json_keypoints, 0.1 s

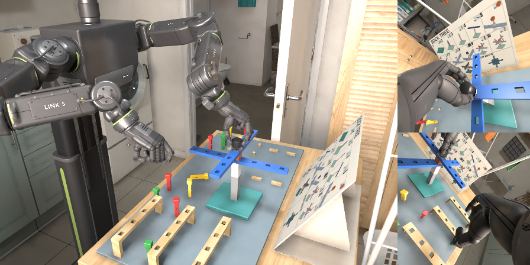R 447 -259 1071, 0 0 -100, 97 26 0, 25, tips 13 13 90, 13 66 92, 5 36 62, -9 34 56, -18 33 50. L 589 -42 1067, 3 -6 -100, -88 -48 0, 24, tips 12 -19 104, 20 -55 106, 5 -57 105, -9 -36 47, -18 -35 43. Base. Camera 860 -811 1476, -41 80 -43, 89 45 -2
{"right": {"points": [446.4, -258.3, 1191.1, 424.8, -264.5, 1071.1, 468.4, -252.6, 1071.1], "thumb": [13.0, 13.4, 90.2], "index": [13.2, 66.2, 91.8], "middle": [5.4, 36.2, 62.3], "ring": [-8.7, 33.8, 55.6], "little": [-18.2, 32.9, 50.2]}, "left": {"points": [585.0, -34.1, 1187.0, 569.2, -52.3, 1067.4, 608.1, -30.9, 1067.2], "thumb": [11.6, -19.1, 104.0], "index": [20.1, -55.1, 105.8], "middle": [5.0, -57.2, 104.7], "ring": [-8.9, -35.7, 46.8], "little": [-18.4, -35.0, 42.6]}, "base": [0.0, 0.0, 0.000]}

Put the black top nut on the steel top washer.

{"right": {"points": [446.4, -258.0, 1191.2, 424.7, -264.3, 1071.2, 468.6, -252.4, 1071.2], "thumb": [12.9, 13.2, 90.2], "middle": [5.4, 36.4, 61.8], "little": [-17.9, 33.0, 50.2]}, "left": {"points": [581.8, -26.7, 1192.6, 575.1, -48.2, 1073.8, 601.3, -33.8, 1073.5], "thumb": [14.6, -31.1, 102.0], "index": [19.1, -49.4, 103.5], "middle": [4.9, -51.6, 103.0], "ring": [-9.1, -35.9, 46.5], "little": [-17.8, -34.3, 43.2]}}
